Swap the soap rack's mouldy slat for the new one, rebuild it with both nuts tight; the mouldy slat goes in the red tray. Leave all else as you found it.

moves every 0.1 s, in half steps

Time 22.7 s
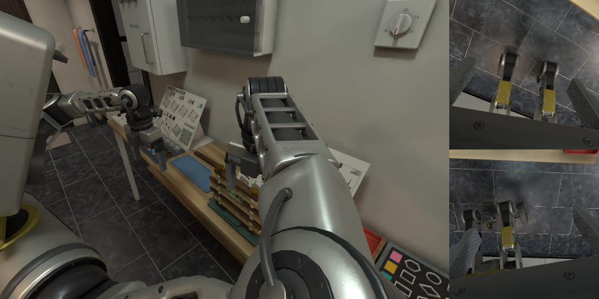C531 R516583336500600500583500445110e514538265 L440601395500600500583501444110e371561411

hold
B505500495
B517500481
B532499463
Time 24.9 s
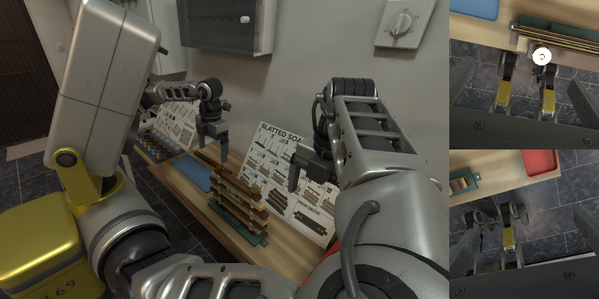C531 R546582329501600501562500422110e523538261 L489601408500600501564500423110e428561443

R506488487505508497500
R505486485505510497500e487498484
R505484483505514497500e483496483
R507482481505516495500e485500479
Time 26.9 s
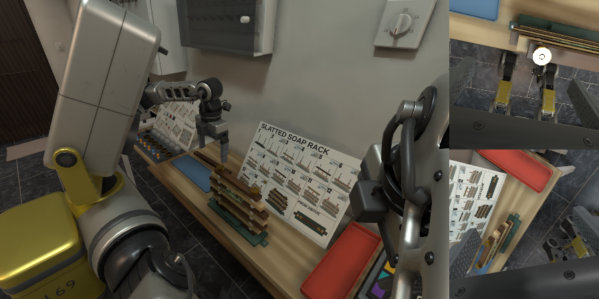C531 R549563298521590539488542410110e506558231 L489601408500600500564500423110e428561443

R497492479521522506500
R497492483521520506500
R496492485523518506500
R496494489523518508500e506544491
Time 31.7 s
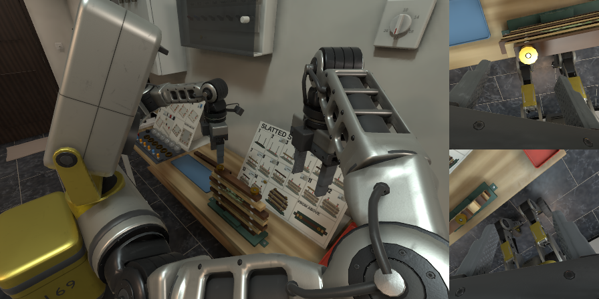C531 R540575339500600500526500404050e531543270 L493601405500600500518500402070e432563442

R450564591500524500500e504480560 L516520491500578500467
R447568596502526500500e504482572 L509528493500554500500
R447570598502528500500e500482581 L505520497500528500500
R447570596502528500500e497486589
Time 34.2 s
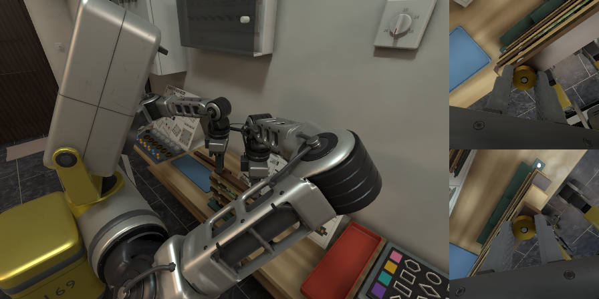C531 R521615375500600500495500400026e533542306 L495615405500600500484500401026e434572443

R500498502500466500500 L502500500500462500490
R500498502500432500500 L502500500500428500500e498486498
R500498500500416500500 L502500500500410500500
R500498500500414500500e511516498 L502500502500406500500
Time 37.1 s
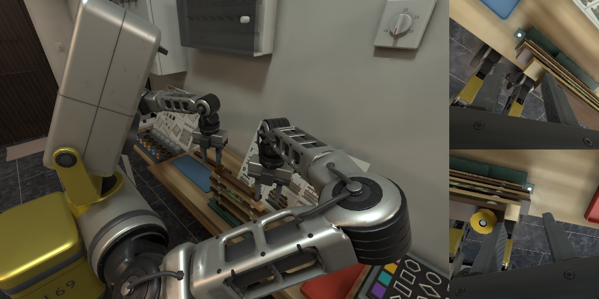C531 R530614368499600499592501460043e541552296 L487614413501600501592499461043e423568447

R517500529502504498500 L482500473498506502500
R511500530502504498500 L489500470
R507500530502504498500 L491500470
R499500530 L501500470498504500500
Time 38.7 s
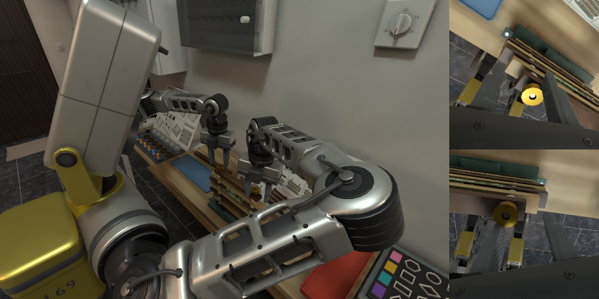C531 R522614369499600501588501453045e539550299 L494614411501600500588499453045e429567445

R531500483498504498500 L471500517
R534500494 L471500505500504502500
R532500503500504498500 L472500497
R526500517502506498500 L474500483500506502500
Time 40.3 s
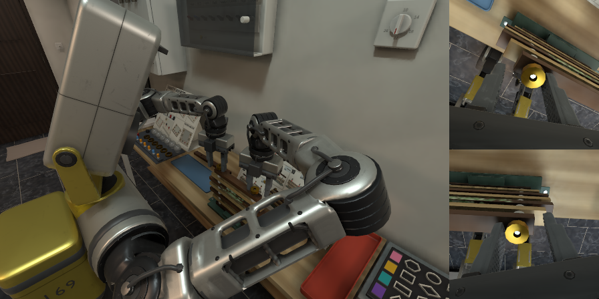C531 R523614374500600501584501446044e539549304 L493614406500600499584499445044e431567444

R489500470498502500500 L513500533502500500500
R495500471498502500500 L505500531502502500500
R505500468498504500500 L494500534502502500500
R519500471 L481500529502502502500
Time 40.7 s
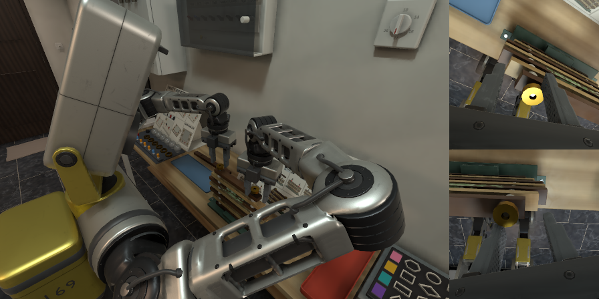C531 R522614368499600501583501445044e539549299 L494613412501600500583499445044e430568445

R530500481498504498500 L472500520502504502500e474496508
R532500491 L472500507e474496508
R530498501500504498500 L472500499500504502500e479498506
R528500515500504498500 L474500487
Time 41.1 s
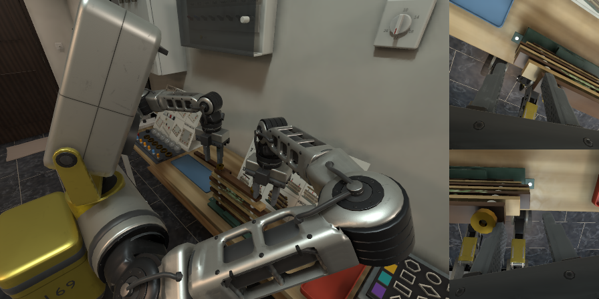C531 R528613366500600500582500443043e540551295 L488613414501600501582500443043e424568446

R522500524502506498500 L477500478500504502500
R518500527 L482500473498506502500
R513500529502504500500e496496524 L487500471
R505500529 L495500471498504500500
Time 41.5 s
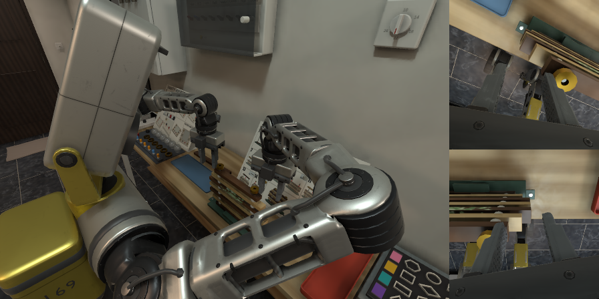C531 R532613371500600500581500441043e540551299 L485613410500600500581500442043e423567447

R495498530 L503500470
R482498523500502500500 L517500474500504500500
R475500518500504500500 L527500482
R472500509 L530500493500502498500
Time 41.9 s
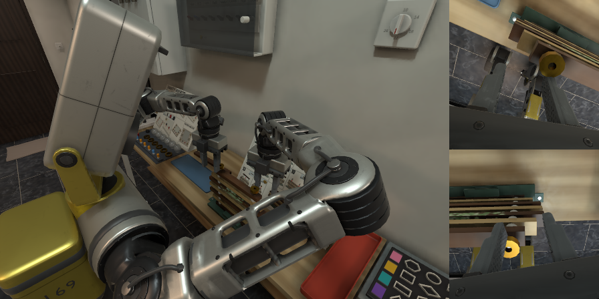C531 R529613376501600501579500439044e539550305 L487613404499600500579501439044e428567445

R470500499500502502500 L530500503
R470500485 L530500517500500498500
R477500478498502500500 L522500524502500500500
R484500489 L518500513502502500500
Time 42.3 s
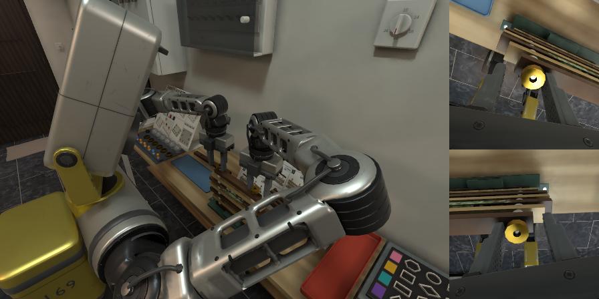C531 R523613374500600501578500438044e538549304 L493613406500600500578500438044e431567444

R483500505500502500500 L517500495
R486500508 L512500492
hold
L502500500
R500500500500500500476 L502500500500500500476
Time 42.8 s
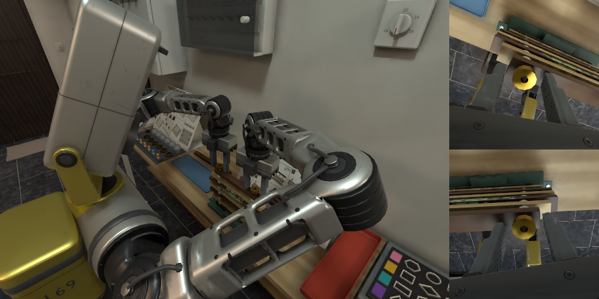C531 R521613375500600500578500437044e538549305 L495613405500600500578500437044e433567443

hold
hold
hold
R500500500500492500500 L500500500500494500500
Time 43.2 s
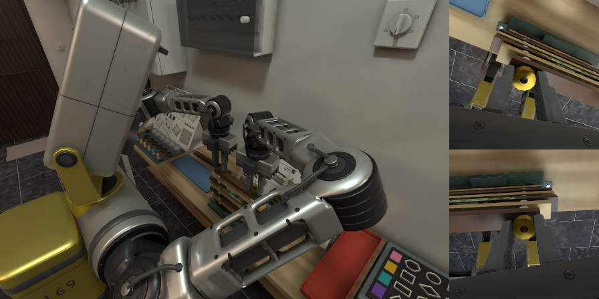C531 R521613375500600501578500437024e538549305 L495613405500600500578500437025e434567443

R500500500500456500500e502504502 L500500500500456500500
R500498500500424500500 L500500500500422500500
R500496500500442500500 L500496500500442500500
R500494500500478500500 L500492500500478500500
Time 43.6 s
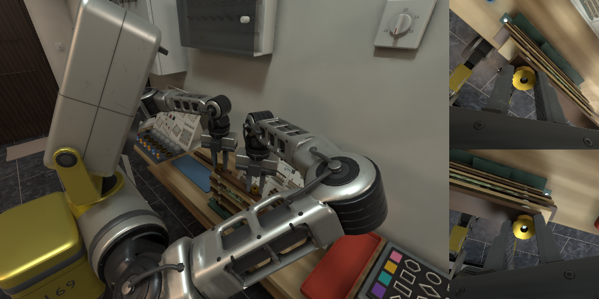C531 R521613375500600501596500471024e539551305 L495613405500600500596500471025e433566442

R500494500
hold
hold
hold
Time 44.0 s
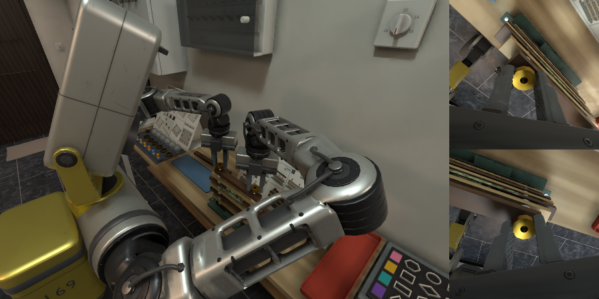C531 R521612375500600501596500472024e539550305 L495612405500600500596500473025e433565442

R500488500 L500488500
R500474500 L498476502e494482497
R504448499500504500500 L492464511500504500500
R510432500500510500500 L484464524500508500500
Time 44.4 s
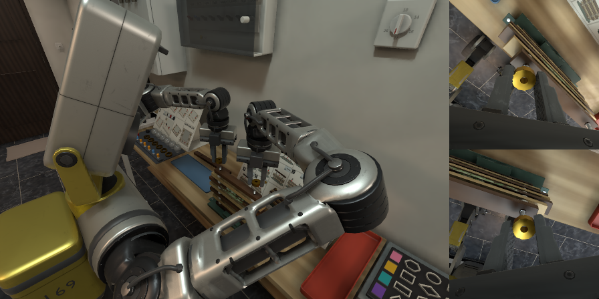C531 R522604375500600501595500470024e538548304 L494607407500600500596500471025e432563442

R521450497500512500500e489480492 L470486546500512500500
R535484496498512500500 L454512567500516500500
R550530494498516500500 L443530584500520500500
R558566494500522500500 L438538591500526500500
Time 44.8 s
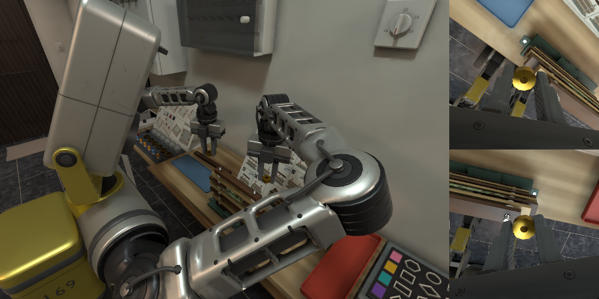C531 R529602374500600500592500462024e538548302 L485608420501600500592499460025e419566447

R562590492500526500500 L438548591500530500500
R564600493500530500500e521540494 L440558587502530500500
R564604493500532498500e519540495 L448574576502530500500
R564602491500532498500e518546499 L459588564502530500500
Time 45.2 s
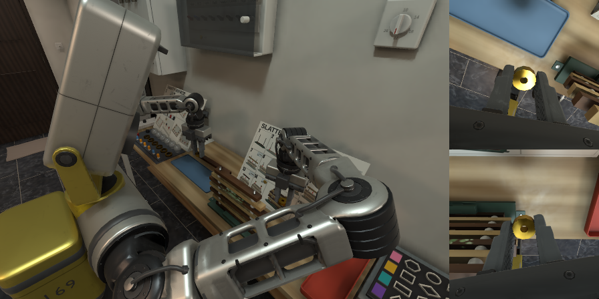C531 R543623373500600500582500442024e543557301 L473621438501600500581499441025e402576451

R566602491502530500500e516546503 L470602548500528500500
R562602492502528500500e515550507 L478612533500526500500
R548604494500522498500e512550510 L487614518502520500500
R531604495500514498500e509548518 L494608509502514500500
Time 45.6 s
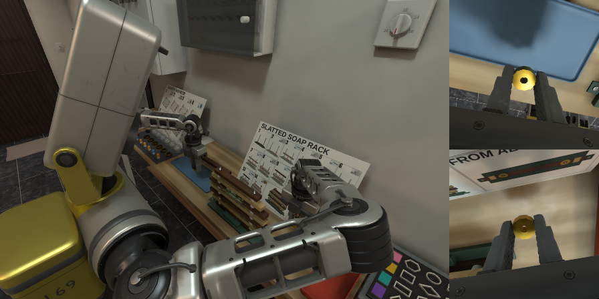C531 R556649371500600500567500426024e546568303 L467648446500600500567500426025e395585451

R514584498500508500500 L497586504
R504560501 L500560500
R498532502 L500532498
R498514500500500498520 L500512500500500500519
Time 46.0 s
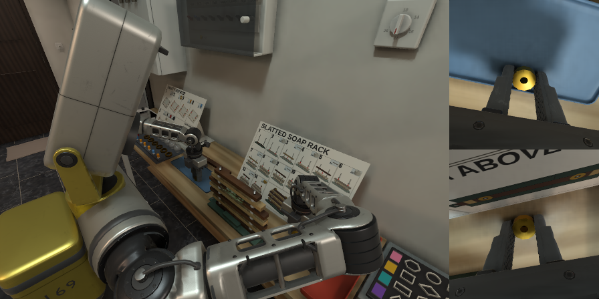C531 R557660371500600500566500425024e547575306 L467659446500600500566500425028e397590451

hold
hold
hold
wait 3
R500488500 L500482500e496486501
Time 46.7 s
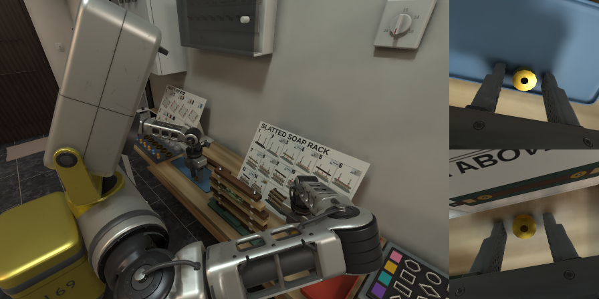C531 R557660371500600500566500425044e547575306 L467659446500600500566500425044e397590451

R500474500 L500458500500498500500
R500454500 L500424498500488500500
R500442500 L503398494500474500500
R500450500 L511384484500460500500
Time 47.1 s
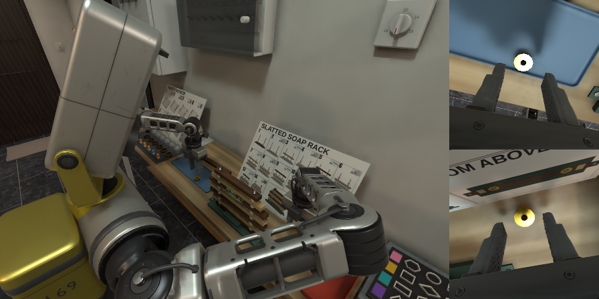C531 R557653371500600500566500424044e546571304 L467647446500600500570500429044e395584451

R500468500 L521382471498450500500
R500484500 L536392453498442502500e543454499
L547406437500436502500e562450496
L558426421500432502500e577452491
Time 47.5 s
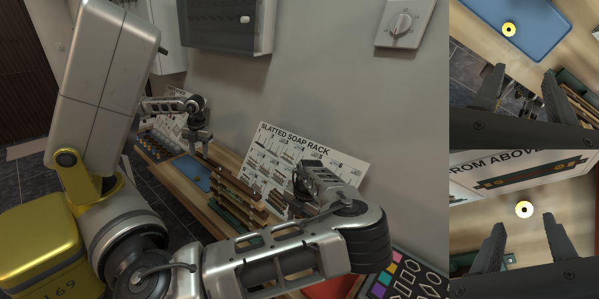C531 R557646371500600500566500424044e546568303 L473623438500600500592500461044e404574451

L566442412500430500500e584456484
L571456407500430500500e592458475
L571466403498430500500e595464468
L572472401498432500500e595462457
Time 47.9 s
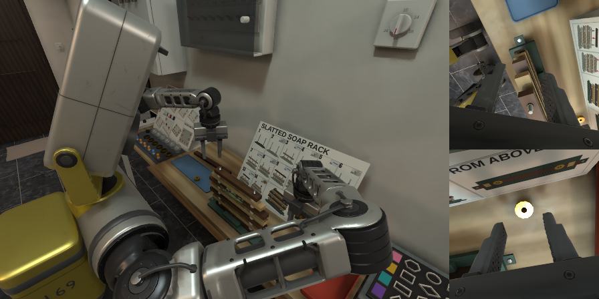C531 R557647371500600500566500424044e546569303 L489610416500600500598500519044e424565446

L572472401500436500500
L569478404500444500500
L564488413498454498500
L547516437498466498500
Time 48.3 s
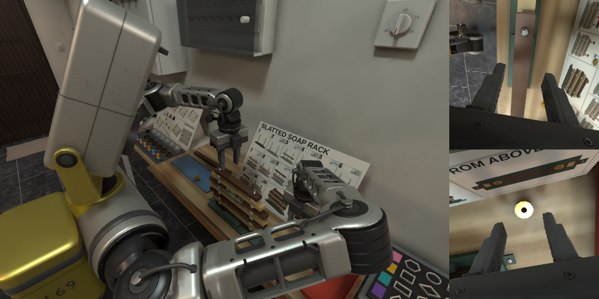C531 R557647371500600500566500424044e546569303 L503606398499600500584500554044e443558434

L529546460500478500500
L513560484500488500500
L505554497
L500534500
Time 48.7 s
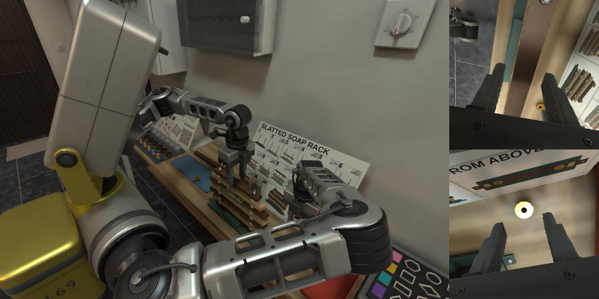C531 R557647371500600500566500424044e546569303 L508616390500600500575500566044e449563431

L500516500500500500473
hold
hold
hold
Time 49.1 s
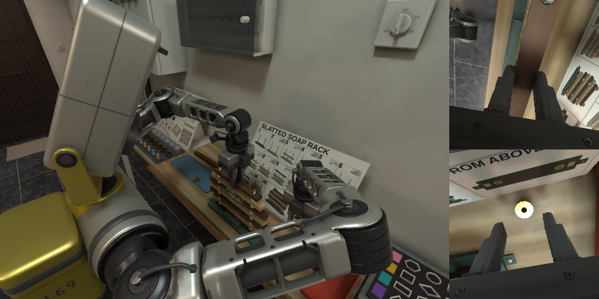C531 R557647371500600500566500424044e546569303 L508618390500600500575500566023e449564431

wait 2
L500490500
L500478500
L500460500
L500444502
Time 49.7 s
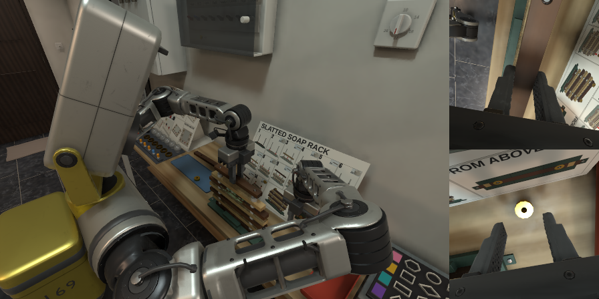C531 R557647371500600500566500424044e546569303 L508614390500600500575500566023e448561431

L494432509
L486430522
L472452546e458478521
L458480568
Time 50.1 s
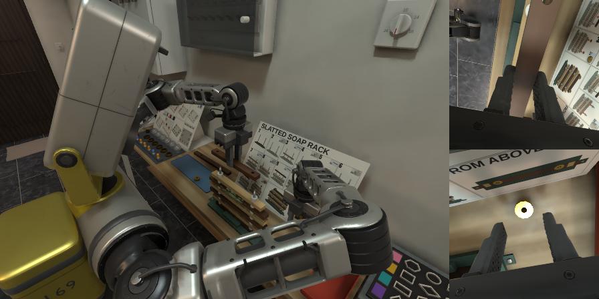C531 R557647371500600500566500424044e546569303 L506601394500600500575500566023e443556432

L446506588500502500500
L440524599
L438530603
L438530603
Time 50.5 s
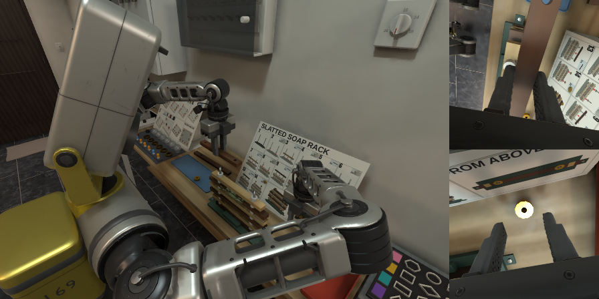C531 R557647371500600500566500424044e546569303 L493604416500600500576500565023e426561443

L438530603
L438530603e417526524
L438530603e422524517
L438530601e427524512
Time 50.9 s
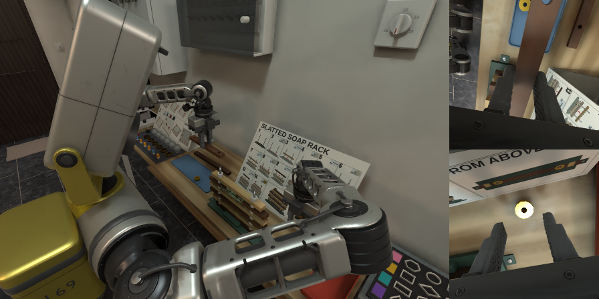C531 R557647371500600500566500424044e546569303 L481610436500600500576500565023e408567449

L438538601
L443548598
L449566587
L455582575
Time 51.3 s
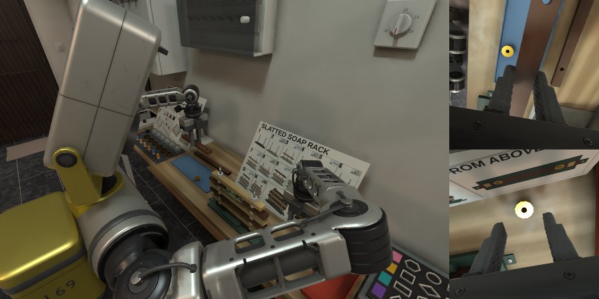C531 R557647371500600500566500424044e546569303 L467621459500600500576500565023e395574451

L464598559
L474608542
L486614524
L492612511e502526500
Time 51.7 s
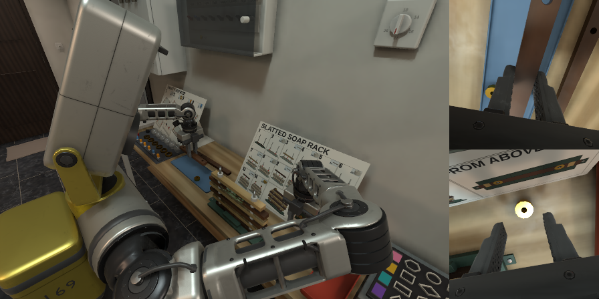C531 R557647371500600500566500424044e546569303 L461644469500600500576501565023e391583451

L497590504e506520503
L500560500
L502532500
L502514500500502500521
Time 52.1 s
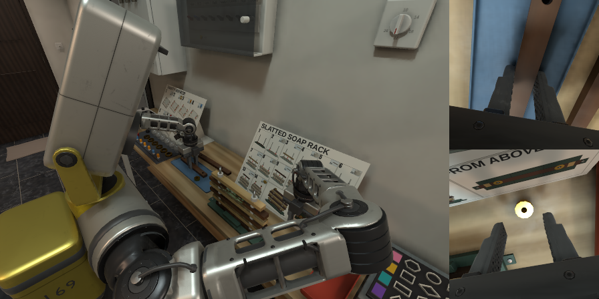C531 R557647371500600500566500424044e546569303 L460659469500600500576500565023e393586451

hold
L500502498500500500500
L500500500
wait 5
L498500498
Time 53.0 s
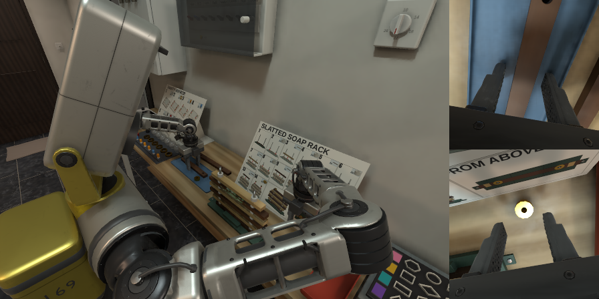C531 R557647371500600500566500424044e546569303 L461659469500600500576500565044e393587451

hold
hold
hold
R498484500 L500480500
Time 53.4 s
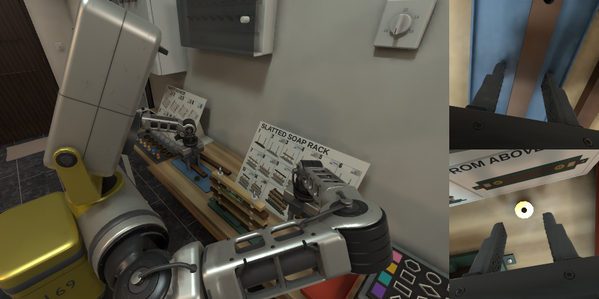C531 R557647371500600500566500424044e546569303 L460659469500600500576500565044e393587451

R494464501 L500456498500502500500
R475438504 L506430489500512500500
R454420506e487456492 L515414474500524500500
R438410508e483448493 L530414444500538500500
